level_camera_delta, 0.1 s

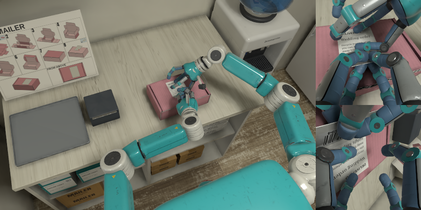R 94 943 688, -72 67 -19, -64 -54 55, 52, tips 0 -31 123, 33 0 123, 0 34 123, -33 0 123. L 132 947 632, -5 40 91, 61 -71 35, 8, tips 0 9 123, 8 0 123, 0 -12 124, -8 0 123. Base. Camera 1901, 2 85 52, 100 -2 0

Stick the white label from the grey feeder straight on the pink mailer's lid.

R501505500500500500512t500489502i501500500m500500500r500500500 L501497499500500500506t500507499i508500499m500495498r491500499 B500500500
